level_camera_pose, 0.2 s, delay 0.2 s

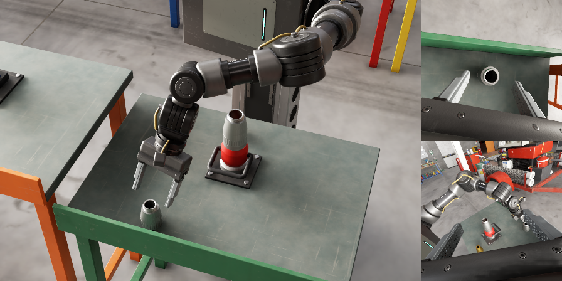R -197 762 1317, 63 32 -71, -75 1 -66, 110. L -134 1130 985, -31 91 -29, -87 -14 48, 77. Camera 1229, 0 70 72, 100 0 0
R451690579563532429425501434110 L467783496469591471413486548077

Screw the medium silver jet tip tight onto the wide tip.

R451691579 L465795495493600493411497546077
